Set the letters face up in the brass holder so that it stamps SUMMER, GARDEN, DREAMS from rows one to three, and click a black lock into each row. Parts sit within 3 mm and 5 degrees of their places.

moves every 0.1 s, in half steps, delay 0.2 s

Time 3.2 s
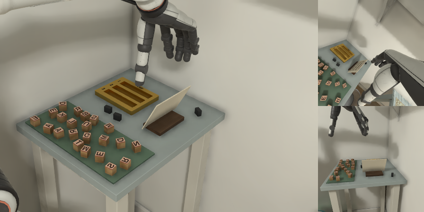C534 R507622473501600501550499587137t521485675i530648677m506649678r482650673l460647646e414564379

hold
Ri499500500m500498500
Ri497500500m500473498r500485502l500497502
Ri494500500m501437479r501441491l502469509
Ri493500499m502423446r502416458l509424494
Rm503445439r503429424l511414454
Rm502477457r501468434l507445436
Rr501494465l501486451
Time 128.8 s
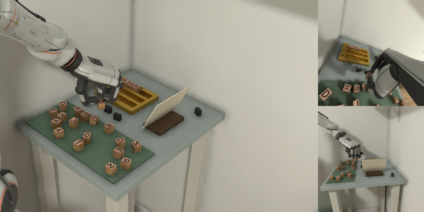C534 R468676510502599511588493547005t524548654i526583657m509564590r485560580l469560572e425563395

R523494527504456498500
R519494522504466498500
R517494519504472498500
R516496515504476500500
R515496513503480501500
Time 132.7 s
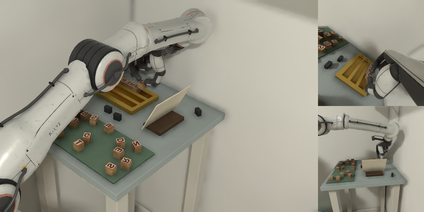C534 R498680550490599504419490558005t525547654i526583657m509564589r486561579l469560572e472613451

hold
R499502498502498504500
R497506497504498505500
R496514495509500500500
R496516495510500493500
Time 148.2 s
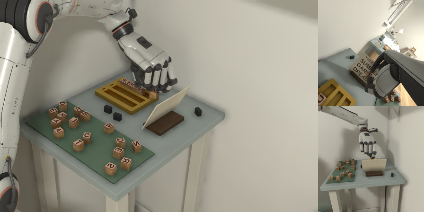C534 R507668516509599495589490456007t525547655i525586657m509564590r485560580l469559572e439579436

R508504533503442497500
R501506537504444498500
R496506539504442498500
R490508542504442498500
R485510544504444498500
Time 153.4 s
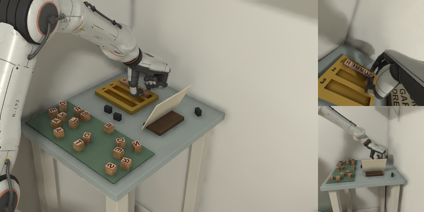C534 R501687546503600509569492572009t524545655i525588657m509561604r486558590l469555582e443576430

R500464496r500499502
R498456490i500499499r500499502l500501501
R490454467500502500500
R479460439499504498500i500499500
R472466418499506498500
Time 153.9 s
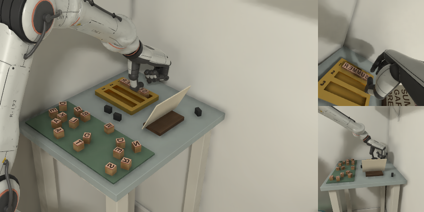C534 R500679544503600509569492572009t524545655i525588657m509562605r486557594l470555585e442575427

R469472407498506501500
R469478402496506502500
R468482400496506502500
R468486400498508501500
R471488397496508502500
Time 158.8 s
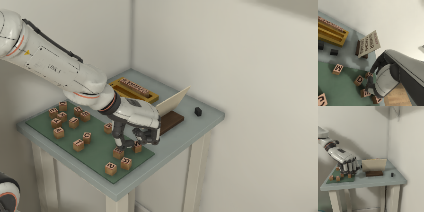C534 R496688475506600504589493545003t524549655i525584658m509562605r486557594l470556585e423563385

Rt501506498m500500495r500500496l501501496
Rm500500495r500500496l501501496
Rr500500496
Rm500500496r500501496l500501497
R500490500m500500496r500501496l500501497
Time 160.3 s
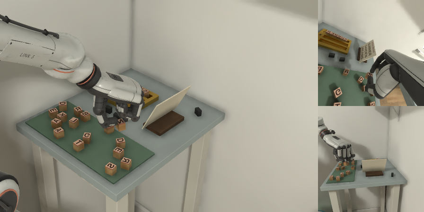C534 R482669477507600504588492546005t525548654i526583657m509564589r486560580l469560573e417565368

R476498572499448503500
R488500565501450502500
R494500555503456501500
R497502547504464500500
R498502545504468500500
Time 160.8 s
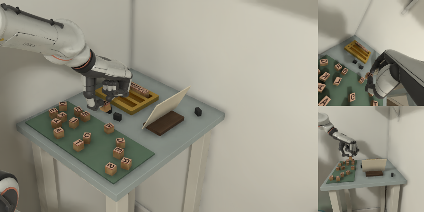C534 R473667496505600504561494579005t525548655i526583657m509564589r486560580l469560573e420563376

R501502541503470501500
R500502539503470501500
R500502539504470498500
R501504541502470499500
R503506545503466501500
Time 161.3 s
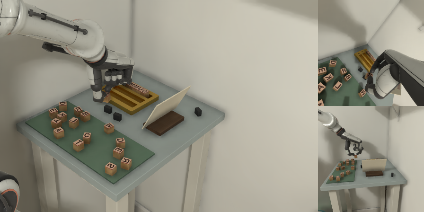C534 R472668508505600506534493594005t525548654i526583657m509564589r486560580l469560573e424563387

R503506551503464501500
R505506559503458501500
R506508567503452501500
R510512575503448501500
R509514577503446501500
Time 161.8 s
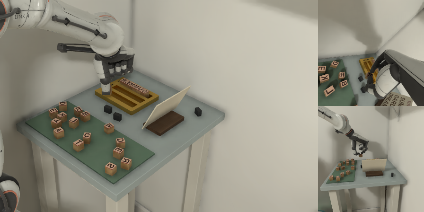C534 R472669522504600507500493600005t525548654i526583657m509564589r486560580l469560573e432564401

R509516579503446501500
R512518580503446501500
R513522573503450501500
R512524560503458501500
R508524547503468501500
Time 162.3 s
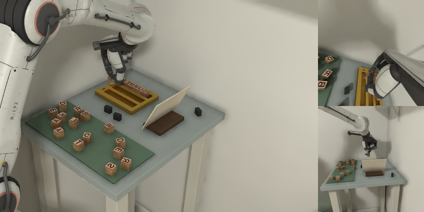C534 R474672544501600509451493587005t525548654i526583657m509564589r486560580l469560573e447576428

R507524534503476501500
R505520520503486501500
R503514507
R502506499
R501502497
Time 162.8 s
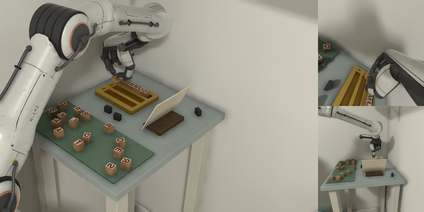C534 R476679556498600509428492569005t525548654i526583657m509564589r486560580l469560573e456591444

hold
hold
hold
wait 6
R500500496503498503500
R500506496507496506500
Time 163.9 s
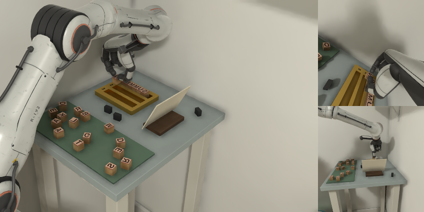C534 R476680556498599510429492570005t525548654i526583657m509564589r486560580l469560573e456592444

R500514496509498500500
R498518495508500494500
R498514495506500495500
R500512496
R501508497
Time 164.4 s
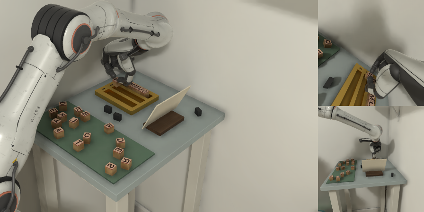C534 R476683556498599515428488568005t525548654i526583657m509564589r486560580l469560573e456591443

hold
R498498496
R496498495
R498498495498500501500
R499498498495500502500
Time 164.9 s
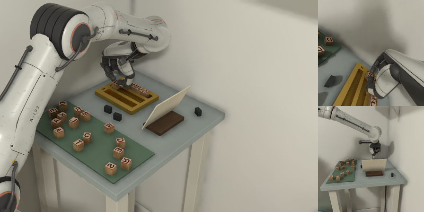C534 R476685556499599517428488568005t525548654i526583657m509564589r486560580l469560573e456590443

R503500501491498509500
R503502501488498512500
R504504500487500510500
R503504501492500506500
R501504502497500503500
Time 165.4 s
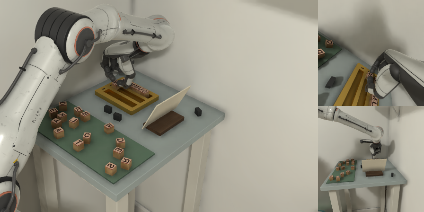C534 R476685555493599510428488568005t525548654i526583657m509564589r486560580l469560573e458594446

R499504503
R499502503
R498500501502500499500
hold
R499498498
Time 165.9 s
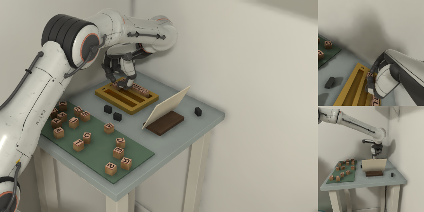C534 R476687556490599506428488568005t525548654i526583657m509564589r486560580l469560573e460598448

hold
hold
Rt500502499i500498499
Rt499500500i500499500
Rt500499500i500501500
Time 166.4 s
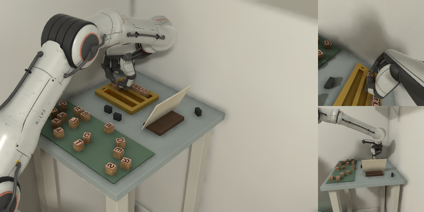C534 R476687556490599507428488568005t525548654i526583657m509564589r486560580l469560573e459598448

Rt500498500i500502500
hold
Rt500499500i499503500m500498507r500497504l500500503
Rm500497510r500498509l501497507
Ri500501500m500499512r500500507l502495506
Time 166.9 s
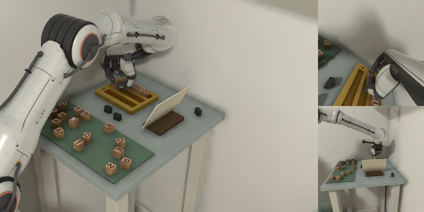C534 R476687556490599507428488568007t524546655i526585657m509564589r486560580l469560573e459598448

Rt500501500m500500509r500499504l501497506
Rm500501506r500500503l500500504
Rl500501504
R499494498m500500502r500500503l500500503
R498484501r500500503
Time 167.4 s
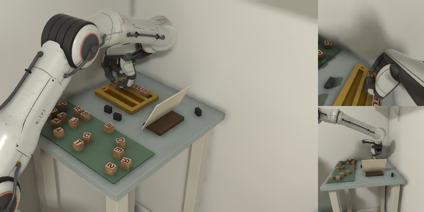C534 R476687556490599507428488568007t524547655i525587657m509562603r486557588l469556581e459598448

R497472499r500500503l501499501
R499464492502500499500r500500502
R499466468504498500500t500497500i499502499
R500474436509498500500
R501482410511498500500
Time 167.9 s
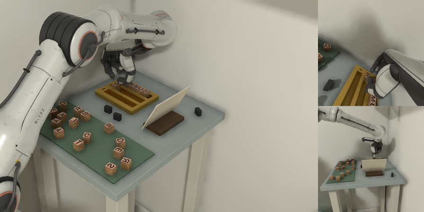C534 R476682556491599508428488568006t524547655i525587657m509562605r486558593l470555584e459596447

R503486394511498500500i500501500
R502490387512498501500
R501492385512498501500
R503494385511496500500
R504494386509496500500
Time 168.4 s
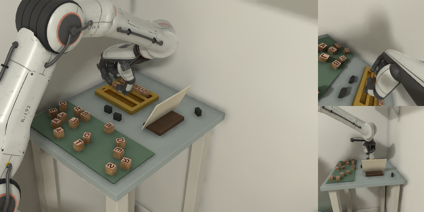C534 R476677533491598519427481566010t524544655i525589656m509562605r486557593l470555584e454579428

R505496388505496502500
R502498387505496502500
R504498386505494502500
R506496387503494501500
R509498388499494503500
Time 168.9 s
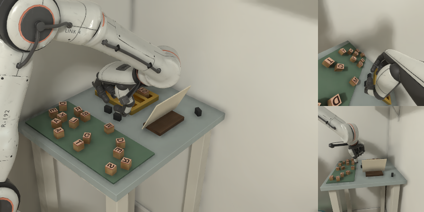C534 R476676503492595529425474561010t524544655i525589656m509562605r486557593l470555584e447568408

R508500391495494502500
R514502395487490501500
R521504405477488502500
R527510438465486500500
R526514484458486499500
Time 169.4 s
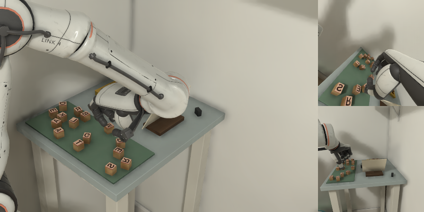C534 R478676474490595530422474557010t524544655i525589656m509562605r486557593l470555584e441565397

R521518517460490498500
R515518528469494499500
R508516523479496498500
R503512512
R501506502497498499500
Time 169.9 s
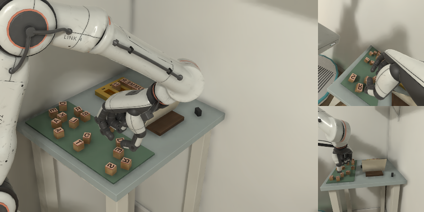C534 R484680467488599499417491555010t524544655i525589656m509562605r486557593l470555584e449568404

R500502500
R500500500
hold
hold
hold
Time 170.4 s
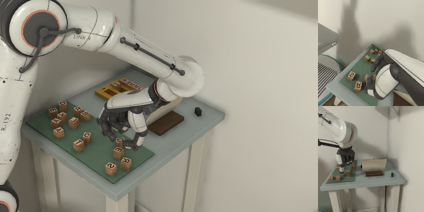C534 R484682469489599494416494554010t524544655i525589656m509562605r486557593l470555584e451569407

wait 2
R499502498
R499508498502500499500
R499514498
R499518498
R500518500
R500516500
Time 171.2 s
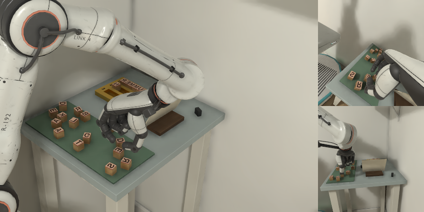C534 R484684469489599494416494554010t524544655i525589656m509562605r486557593l470555584e451570407

R499512498
R499506498
R499502498
hold
hold
